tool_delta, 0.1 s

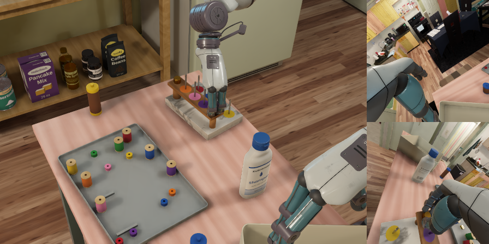R 103 895 1033, -1 100 0, 3 0 -100, 12, tips 22 41 153, 34 73 154, 9 73 154. L 203 555 396, 0 100 0, 88 0 47, 119, tips 22 14 152, 30 -130 154, 6 -130 154. Base. Camera 1886, 1 68 73, 100 -2 0

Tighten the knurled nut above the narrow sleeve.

R500501500500500500488t502529489i497486494m499485493 L499500500 B500500500
